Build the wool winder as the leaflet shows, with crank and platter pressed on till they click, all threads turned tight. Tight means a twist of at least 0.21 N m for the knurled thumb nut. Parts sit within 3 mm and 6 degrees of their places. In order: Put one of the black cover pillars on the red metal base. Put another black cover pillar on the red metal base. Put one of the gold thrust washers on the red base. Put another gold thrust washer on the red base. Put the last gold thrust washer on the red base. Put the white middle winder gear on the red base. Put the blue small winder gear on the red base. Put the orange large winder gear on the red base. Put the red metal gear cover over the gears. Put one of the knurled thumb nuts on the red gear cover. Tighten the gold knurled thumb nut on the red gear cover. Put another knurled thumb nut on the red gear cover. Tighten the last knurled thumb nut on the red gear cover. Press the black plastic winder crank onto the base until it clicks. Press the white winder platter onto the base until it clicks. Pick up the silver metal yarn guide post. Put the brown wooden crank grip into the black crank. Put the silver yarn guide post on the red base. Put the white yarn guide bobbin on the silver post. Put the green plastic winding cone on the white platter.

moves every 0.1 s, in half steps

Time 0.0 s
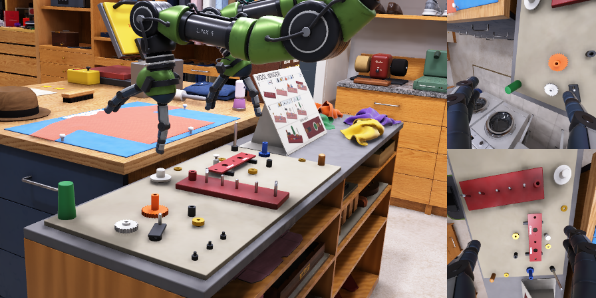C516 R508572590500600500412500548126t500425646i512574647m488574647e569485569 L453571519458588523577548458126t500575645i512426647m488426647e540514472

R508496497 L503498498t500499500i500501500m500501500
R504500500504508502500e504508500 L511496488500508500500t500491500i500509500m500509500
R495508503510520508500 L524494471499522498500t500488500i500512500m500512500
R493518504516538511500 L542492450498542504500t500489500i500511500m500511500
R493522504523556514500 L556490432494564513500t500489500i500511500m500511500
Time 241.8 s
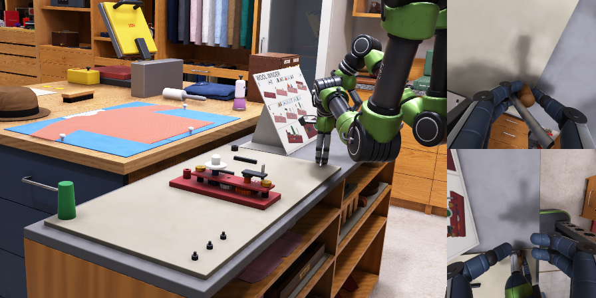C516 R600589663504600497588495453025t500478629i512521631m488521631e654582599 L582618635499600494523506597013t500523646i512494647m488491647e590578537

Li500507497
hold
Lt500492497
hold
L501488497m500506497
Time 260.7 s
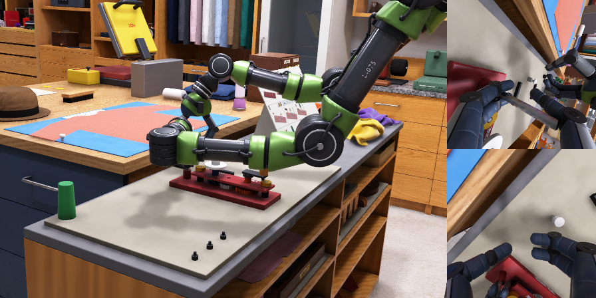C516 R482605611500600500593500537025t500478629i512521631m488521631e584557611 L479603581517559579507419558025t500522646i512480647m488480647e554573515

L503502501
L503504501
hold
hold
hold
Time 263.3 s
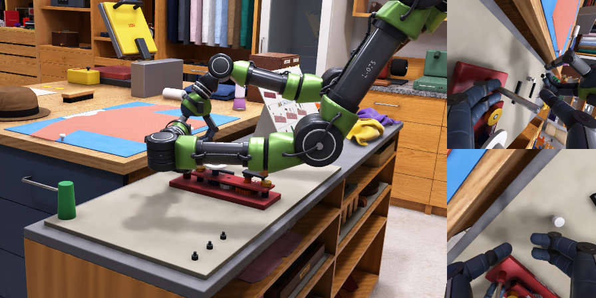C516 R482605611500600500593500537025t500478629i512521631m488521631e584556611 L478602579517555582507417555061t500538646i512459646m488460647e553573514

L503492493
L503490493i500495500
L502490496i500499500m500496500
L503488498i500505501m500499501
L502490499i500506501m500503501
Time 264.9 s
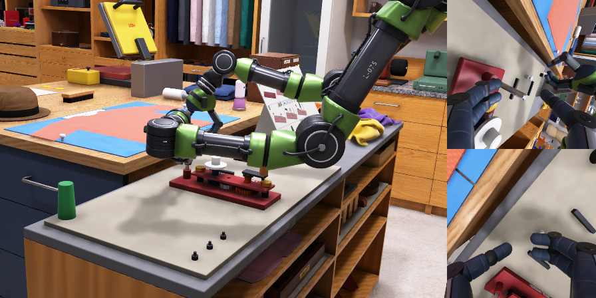C516 R486603627501600500596499528025t500478629i512521631m488521631e587558617 L478595576516560578506420560059t500538646i512462647m488462647e554573514

R545480655501534494500 L502442496456494505500
R544480653501534494500 L503442501448492505500i500502500m500502500
R541482638502528496500 L504448509444490506500t500494499i500505500m500504500
R534484614502520496500 L505454516442490507500t500499500i500501500m500501500
R526488579501514497500 L508462526442490507500t500496499i500504499m500504499
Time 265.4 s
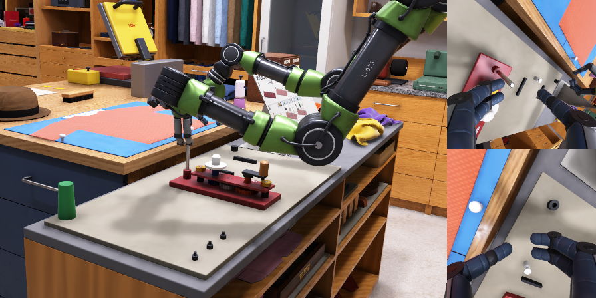C516 R494599656505600500600495507025t500478629i512521631m488521631e589557628 L478585577510584553505446584050t500533645i512466647m488465647e553573517

R514492543 L510470537442490507500t500497500i500504500m500503500
L511478550442490507500t500495500i500505500m500505500
R503498505 L513486563442490507500i500505500
L516490564451492506500t500497500i500505500m500505500
L519490554t500499500i500501500m500501500
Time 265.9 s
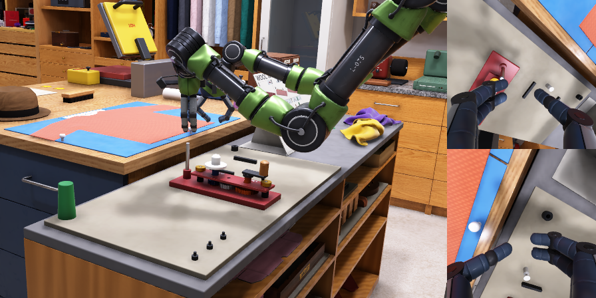C516 R495599662506600500600494503025t500478629i512521631m488521631e589557630 L479582586504599516500484599040t500528645i512472647m488471646e549568529

L526492554483498504500t500496499i500503499m500503499
L536496565491502504500t500499500i500501500m500501500
L547510586492504503500t500496500i500504500m500503500
L559528607489506502500t500500501i500500501m500500501
L563550617487506502500t500496500i500503500m500503500
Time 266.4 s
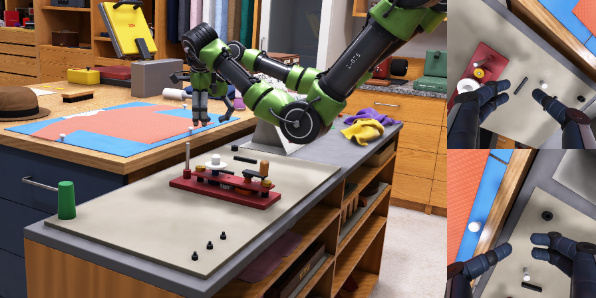C516 R495599662506600500600494503025t500478629i512521631m488521631e589557630 L487583601502600506501494600034t500525645i512475647m488473646e550567538

L562570615487506502500t500498500i500503500m500504500
L553588599488506503500t500499500i500501500m500501500
L545600578488506503500t500497499i500503499m500503499
L534602555491506504500t500499500i500501500m500502500
L522592533494504502500t500498500i500502500
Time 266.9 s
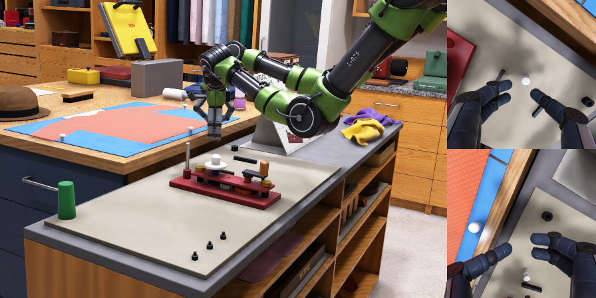C516 R495599662505600500600495503025t500478629i512521631m488521631e589557630 L497601620501600495505505600028t500522645i512477646m488477646e556566547

L513570516497502502500t500495499i500504499m500503500
L506540506t500501500i500501500m500501500
Li500499500
L502504499
hold
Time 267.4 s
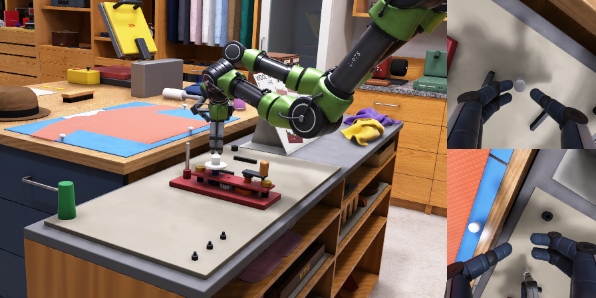C516 R495599662505600500600495503025t500478629i512521631m488521631e589557630 L498610623500600494506506600027t500522645i512478646m488478646e557566547

hold
hold
hold
L501498497
R502498496
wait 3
L502506499
L501516497
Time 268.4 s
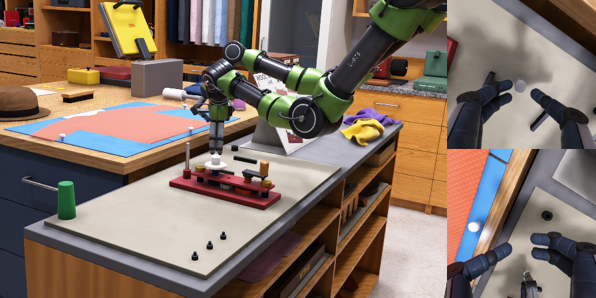C516 R495599661505600500600495503025t500478629i512521631m488521631e589557630 L498610622500600494506506600028t500523645i512478646m488478646e557567547

L502526496
L502532496
L503534498
L502532499
L502524499
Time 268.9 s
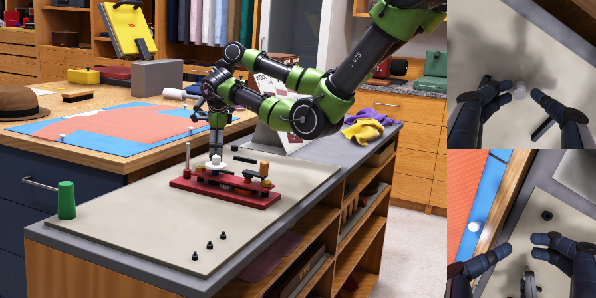C516 R495599661505600500600495503025t500478629i512521631m488521631e589557630 L498616622500600494506506600028t500523645i512478646m488478646e558567547

L502516499
hold
hold
L502500499
Lt500497500i500503500m500503500
Lt500496500i500504500m500504500
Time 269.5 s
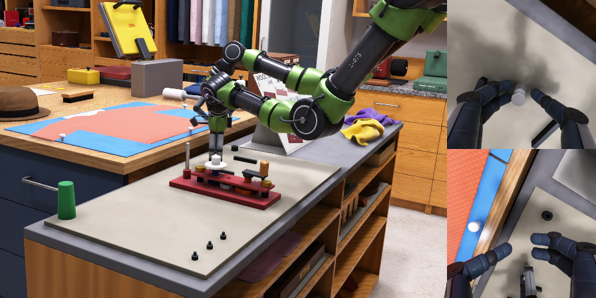C516 R495599661505600500600495503025t500478629i512521631m488521631e589557630 L498619622500600494506506600027t500522645i512478646m488479646e558567546

hold
Lt500496500i500504500m500504500
Lt500496500i500504500m500504500
Li500504500m500504500
Lt500496500i500504500m500504500
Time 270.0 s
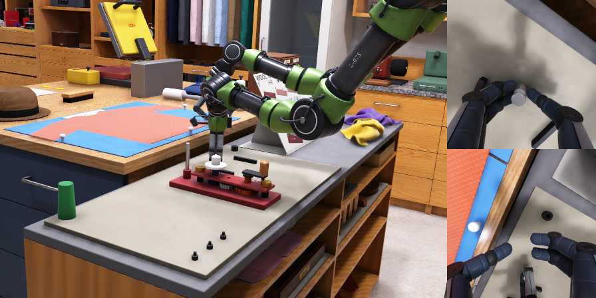C516 R495599661505600500600495503025t500478629i512521631m488521631e589557630 L498619622500600494506506600015t500516645i512484646m488485646e558567546

Lt500496500i500504500m500504500
Li500504500m500504500
Lt500501500i500499500m500504500
Lt500498499i500502499m500501499
Lt500494497i500504498m500503498
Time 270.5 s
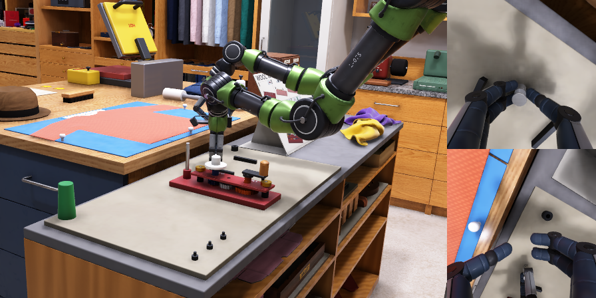C516 R495599661505600500600495503025t500478629i512521631m488521631e589557630 L498619622500600494506506600011t500515645i512486646m488488647e558567546

Lt500492497i500505498m500503498
Lt500495498i500504499m500503499
Lt500496499
hold
Lm500504499
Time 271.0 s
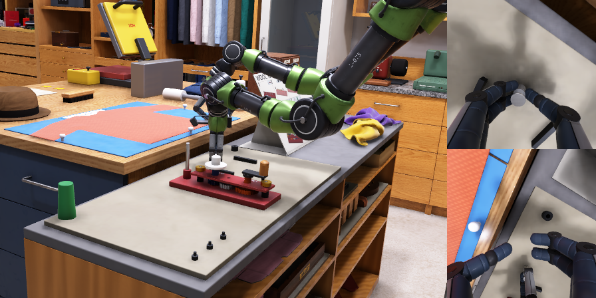C516 R495599661505600500600495503025t500478629i512521631m488521631e589557630 L498619622500600494506506600008t500513644i512487646m488488646e558567546

hold
Lt500495498i500505498
L502488499
L501470497
L500440493m500504498
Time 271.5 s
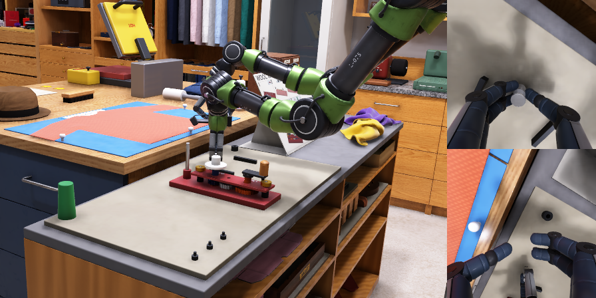C516 R495599661505600500600495503025t500478629i512521631m488521631e589557630 L498617622500600494506506600008t500513644i512487646m488488646e558567546

L496410483m500505498
L488390467t500494498
L479382447498502501500i500506498
L470392429
L463410412
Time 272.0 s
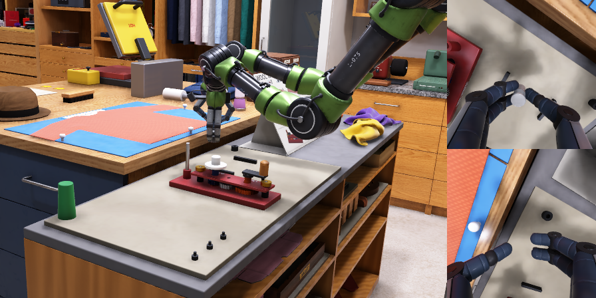C516 R495599661505600500600495503025t500478629i512521631m488521631e589557630 L495597615499600494507506600007t500512644i512487646m488488646e555567545

L455434395498500501500
L451460382
L448478374
L446492370
R502498499 L451496382
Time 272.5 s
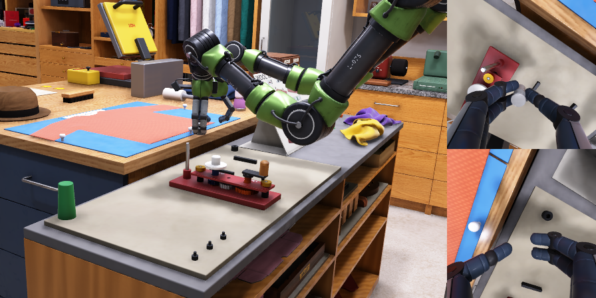C516 R495599661505600500600495503025t500478629i512521631m488521631e589557630 L484588592498600494507506600007t500513644i512488646m488488646e551568536

L459498402
L472498432
hold
hold
L501498494
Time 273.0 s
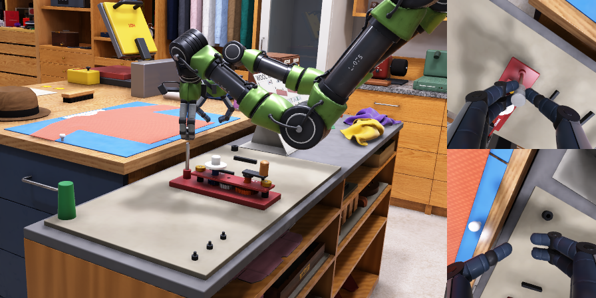C516 R495599661506600500600494503025t500478629i512521631m488521631e589557630 L478588578499600494507506600007t500513644i512488646m488488646e549568531

hold
hold
L503504498
L503508498501498502500
L503512498
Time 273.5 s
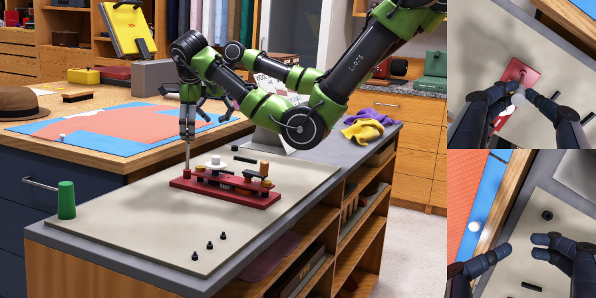C516 R495599661506600500600495503025t500478629i512521631m488521631e589557630 L478589578498600494506506600007t500513644i512488646m488488646e549569531

L503512498
L504514499
L503516501t500495499i500504499m500504499
L503516501t500498500i500501500m500501500
L502516499t500501500i500499500m500499500
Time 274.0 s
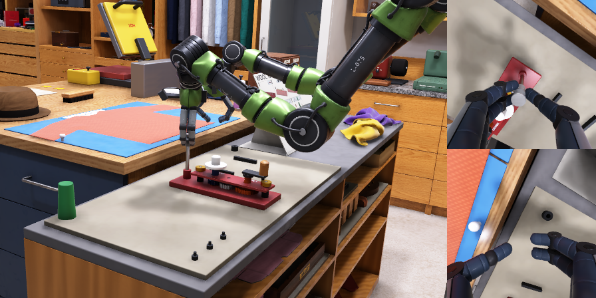C516 R495599661506600500600494503025t500478629i512521631m488521631e589557630 L479592578498600494506506600009t500513645i512487646m488488646e551570530

Lt500502500i500498500m500498500
L502506499t500503499i500497499m500497499
Lt500503500i500497500m500497500
Lt500502500i500498500
Lt500502500i500498500m500497500
Lt500502500m500498500
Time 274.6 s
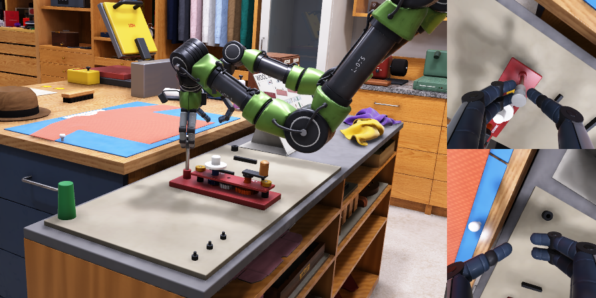C516 R495599661506600500600495503025t500478629i512521631m488521631e589557630 L479594578498600494506506600017t500517645i512483646m488484646e551570530

L503488501i500499500m500498500
L503470501t500502501
L503450501t500510501i500491501m500490501
L502436499502498499500t500513501i500488501m500487501
L494436492502494499500i500489500
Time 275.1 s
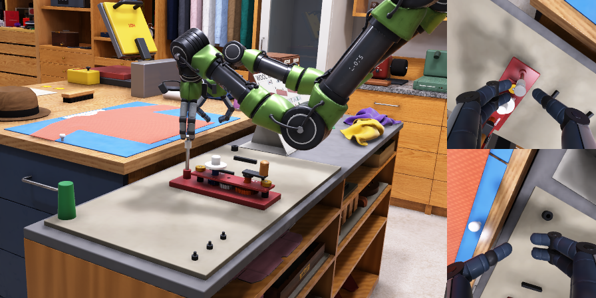C516 R495599661506600500600495503025t500478629i512521631m488521631e589557630 L479586578498600494505506600037t500528646i512474647m488474647e549569531

L480446477500488500500m500494500
L460462457500480500500
L438472435500470500500
L421480416502460499500
L406484401502450499500
